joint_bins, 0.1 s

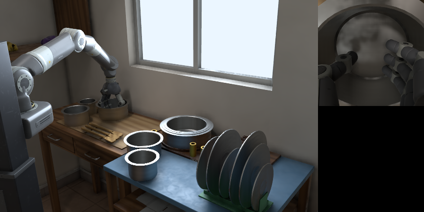R joints 11 69 7 56 -26 65 -96, 774 -99 50, 0 0 -100, 27 96 0, 53, tips 0 -40 176, 30 37 178, 0 37 178, -30 37 178. Torso joints 790. Base. Camera -953 -818 721, 91 23 -34, 23 -97 -4

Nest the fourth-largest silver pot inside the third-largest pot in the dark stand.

128 128 128 128 128 128 128 89 128 128 128 128 128 128 128 128 128 128 128 128 128 128 128 128
